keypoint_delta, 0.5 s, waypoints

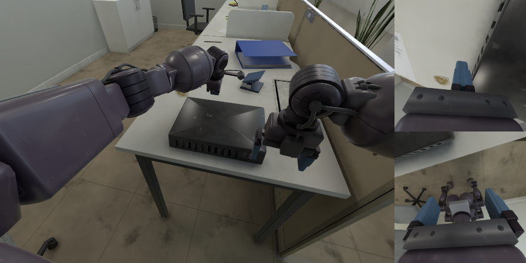R 191 325 243, 0 100 0, 95 0 -31, 94. L 78 409 658, 8 95 31, -23 32 -92, 0. Camera 500, 0 71 71, 100 0 0

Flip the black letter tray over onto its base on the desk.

R500500500 L480540480500500500500500500
